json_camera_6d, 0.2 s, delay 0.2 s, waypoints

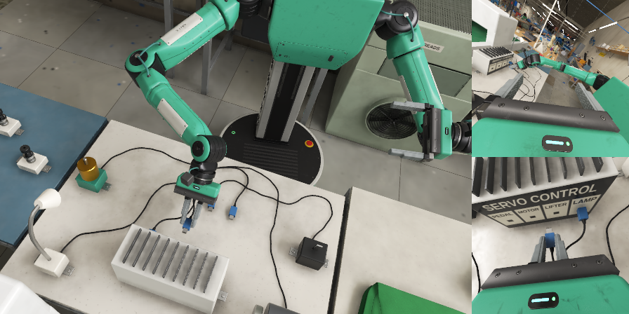R -128 173 991, -28 93 23, -95 -31 8, 19. L 381 -69 873, -99 -15 6, 16 -95 27, 110. Camera 993, 11 -58 -80
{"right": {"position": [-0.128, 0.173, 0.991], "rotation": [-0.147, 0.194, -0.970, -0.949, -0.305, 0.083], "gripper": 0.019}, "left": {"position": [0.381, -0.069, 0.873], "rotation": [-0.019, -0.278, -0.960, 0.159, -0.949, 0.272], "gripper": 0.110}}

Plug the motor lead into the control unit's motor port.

{"right": {"position": [-0.101, 0.220, 0.982], "rotation": [-0.154, 0.195, -0.969, -0.946, -0.312, 0.087], "gripper": 0.000}, "left": {"position": [0.381, -0.069, 0.873], "rotation": [-0.018, -0.279, -0.960, 0.159, -0.949, 0.273], "gripper": 0.110}}
